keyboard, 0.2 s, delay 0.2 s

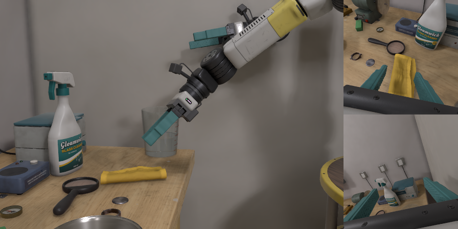R 74 -51 1077, -98 17 -8, -5 17 98, 110. L -58 202 827, -69 68 -23, -15 17 97, 67. Camera 1184, 0 17 99, 100 0 0

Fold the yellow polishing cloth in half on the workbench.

L> d7 r5 s1 z25
